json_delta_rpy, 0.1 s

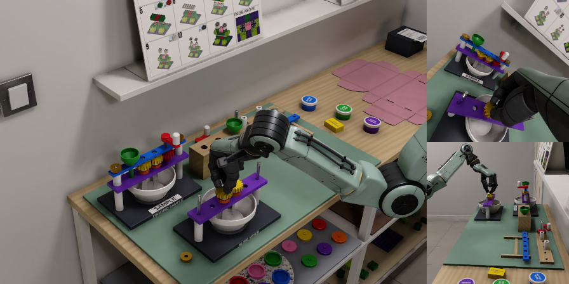R 583 208 156, 3 -2 -100, 84 -54 3, 8, tips 19 43 149, 31 69 150, 8 71 150, -13 49 79. Base. Camera 115 1134 1000, 39 -72 -57, -87 -49 3

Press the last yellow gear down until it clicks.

{"arm": {"position": {"x": 0.0, "y": 0.0, "z": -4.2}, "grip": 0.06}}
